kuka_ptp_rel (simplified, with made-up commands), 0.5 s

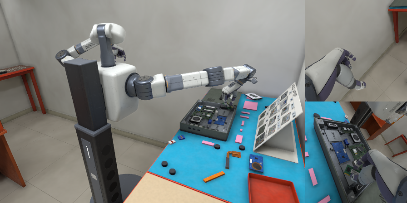R joints 98 49 -117 37 130 -114 -146, 525 -501 95, 0 0 -100, -70 71 0, 7, tips 15 31 125, 16 60 126, 7 45 63, -10 43 56, -22 42 50. L joints 142 78 -110 117 95 -81 30, 459 341 302, 0 0 -100, -99 17 0, 51, tips 15 -2 125, 15 -92 125, 6 -43 75, -10 -40 66, -22 -39 59. Torso joints 603. Base. Camera -613 -786 628, 72 55 -41, 59 -81 -5

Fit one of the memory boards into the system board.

R: PTP_REL {A1 6.70, A2 0.63, A3 -4.59, A4 32.13, A5 -11.66, A6 3.80, A7 -14.33}
R: GRIP(0.0)
L: PTP_REL {A1 -0.04, A2 0.07, A3 -0.02, A4 0.15, A5 -0.09, A6 0.05, A7 0.08}
L: GRIP(51.3)
SET_torso({t1 0.9})
